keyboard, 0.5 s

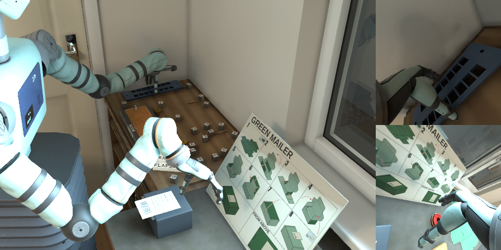R 31 757 825, 2 100 -10, 95 -5 -29, 81, tips 13 -10 103, 18 89 104, 3 90 105. L -162 896 1681, -4 100 -1, 40 0 -92, 81, tips 13 9 104, 20 -87 105, 5 -88 105. Base. Camera 933, 0 55 84, 100 0 0

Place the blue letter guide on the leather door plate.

L> d1 f10
